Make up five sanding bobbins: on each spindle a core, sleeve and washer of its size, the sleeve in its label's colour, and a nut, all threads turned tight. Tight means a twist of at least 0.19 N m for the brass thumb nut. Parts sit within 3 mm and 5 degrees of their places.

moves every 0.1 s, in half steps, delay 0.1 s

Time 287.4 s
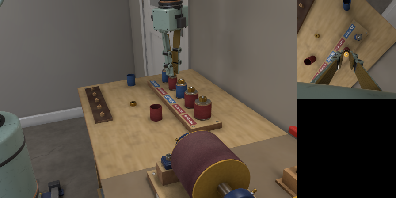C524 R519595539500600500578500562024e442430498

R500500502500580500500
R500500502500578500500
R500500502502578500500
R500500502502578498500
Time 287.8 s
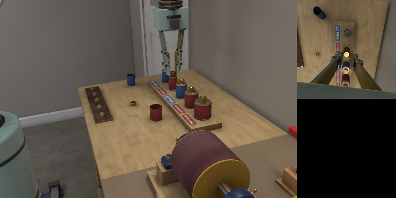C524 R519595539500600500600500506024e442430498

R500500502500578498500
R500500502500578500500
R502500502500572500500
R502500502502562500500
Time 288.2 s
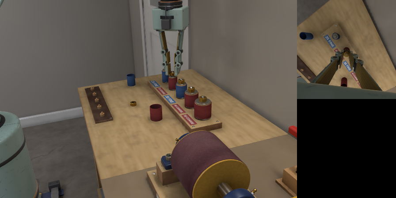C524 R518595539500600499587500450024e442430498

R502500502502552500500
R502500502500544500500
R502498502500530500500
hold
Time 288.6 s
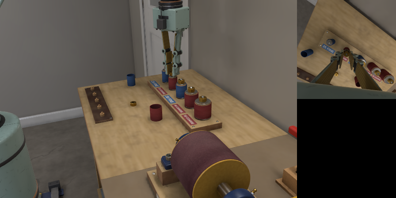C524 R518595539499600499566500424024e442431498

hold
R502500502500500498511
hold
hold
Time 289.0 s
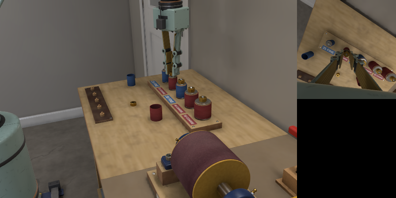C524 R519595539500600500564500424035e442430498

hold
R500498500500496500500
R500500500500480500500
R500500500500460500500
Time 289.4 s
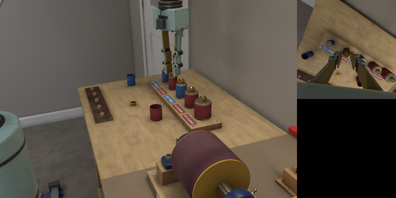C524 R519595539500600500569500428035e442430498

R500500500500442500500
R500500500500430500500
R500500500500424500500
R500500500500422502500
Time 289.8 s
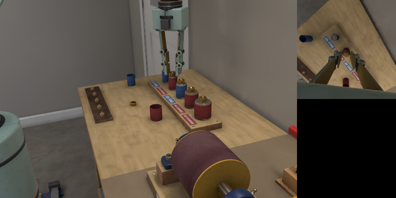C524 R519595539500600500596499471035e442430498

R498500500500420502500
R500500500500420500500
R500500500500420500500
R500500500500422500500
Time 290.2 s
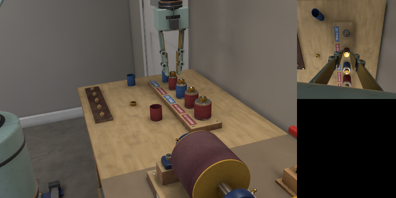C524 R518595539500600500595500532035e442430498

R500500500500422500500
R500498498500422500500
R500500500500422500500
R500500500500420500500
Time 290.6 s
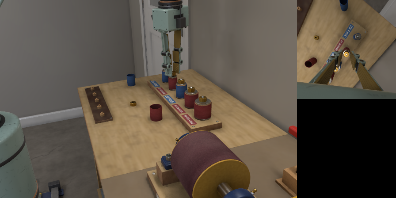C524 R519595539500600500560500580035e442430498

R500500500500420500500
R500500500500420500500
R500500500500418500500
R500500500500418500500
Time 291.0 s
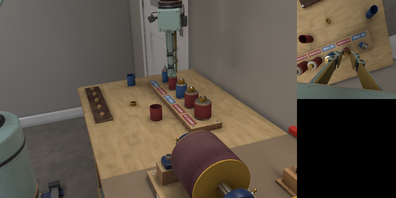C524 R519595539500600500502500600035e442430498

R500500500500418502500
R500500500500418500500
R502500500500420500500
R500500500500420500500
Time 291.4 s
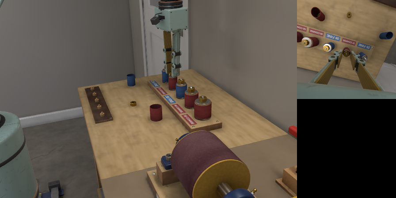C524 R519595539500600500442500582035e442430498

R500502500500420500500
R498500500500420500500
R500500500500422500500
R500500500500424500500
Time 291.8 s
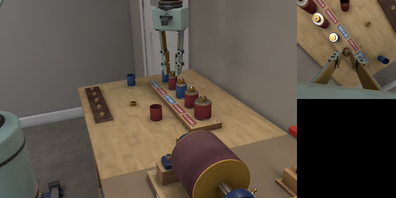C524 R518595539500600500406500533035e442430498

R500500498500424500500
R500500500500422500500
R500500500500422500500
R500500500500422500500
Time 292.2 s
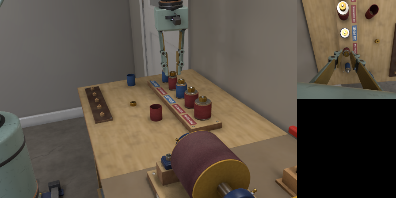C524 R518595539500600500403500474035e442430498

R500500500500424500500
R502500500500424500500
R500500500500422500500
R500500500500422500500
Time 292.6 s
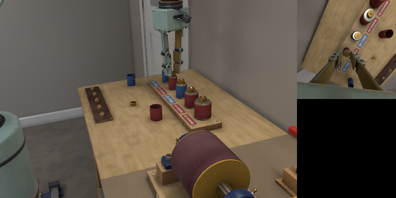C524 R519595539500600500435500424035e442430498

R500500500500422500500
R500500500500422500500
R500500500500424500500
R500500500500434500500
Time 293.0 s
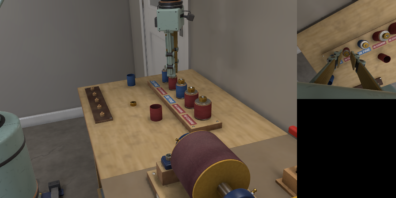C524 R519595539500600500489500401035e442430498

R500500500500446500500
R500500500500454500500
R500500500500462500500
R500500500500478500500
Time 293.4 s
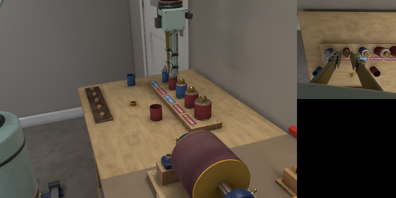C524 R519595539500600500525500403035e442430498

hold
hold
R500500500500502500481
hold
hold
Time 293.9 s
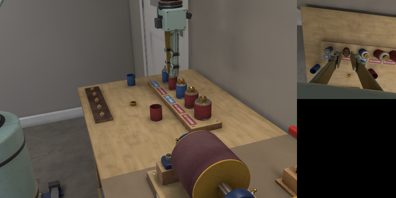C524 R519595539500600500528500404033e442430498

hold
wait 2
R500500500500502500500
R500500500500516500500
R500500500500536500490
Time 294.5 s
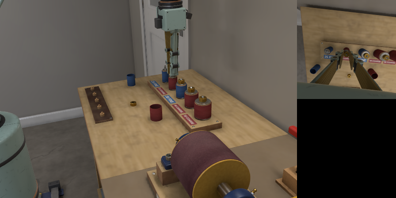C524 R519595539500600500526500403024e442430498

R500500500500556500500
R500500500500570500500
R500500500500576500500
R500500500500578500500
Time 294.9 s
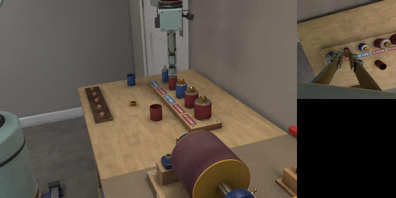C524 R519595539500600500480500402024e442430498

R500500500500578500500
R500500500500578498500
R500500500500578498500
R500500500500576500500
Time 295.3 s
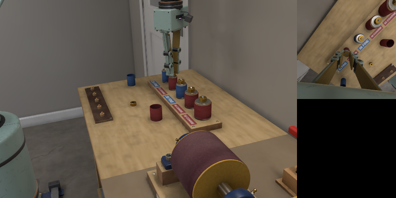C524 R519595539501600500428500430024e442430498

R500500500502576500500
R500500500502578500500
R500500500500578500500
R500500500498578500500
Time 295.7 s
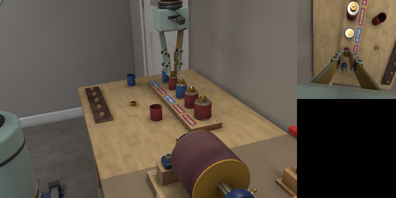C524 R519595539500600500401500483023e442430498

R500500500500578500500
R500500500502578500500
R500500500502578500500
R500500500500578500500
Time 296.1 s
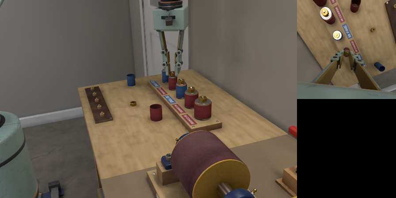C524 R519595539500600500409500542023e442430498

R500500500500578500500
R500500500500578500500
R500500500500580500500
R500500500500582500500
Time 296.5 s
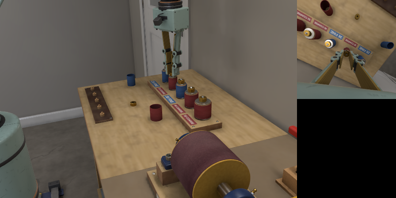C524 R518595539500600500449500586023e442430498

R500500500500582500500
R500500500500580500500
R500500500500580500500
R500500500500582500500
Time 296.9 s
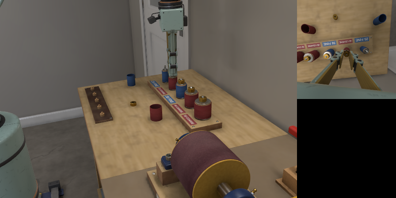C524 R518595539500600500509500600023e442430498

R500500500500582500500
R500500500500582500500
R500500500500582500500
R500500500500582500500
